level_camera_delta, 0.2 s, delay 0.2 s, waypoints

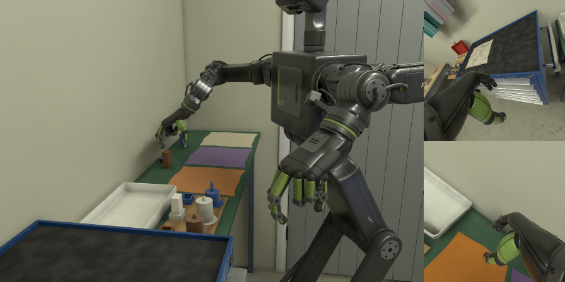R -149 393 1319, -1 100 -8, -99 0 11, 62, tips 15 9 124, 23 85 126, 6 85 125, -10 40 66, -21 39 60. L 141 295 592, -1 100 0, 91 1 42, 64, tips 15 -7 125, 24 -86 125, 6 -86 125, -10 -40 66, -22 -39 60. Base. Camera 532, -1 28 96, 100 2 0

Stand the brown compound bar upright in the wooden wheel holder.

R487502549499509500500t500500500i501500500m500500500r500500499l500500500 L500500500500500500501t500500500i500500500m500500500r500500500l500500500 B500500500
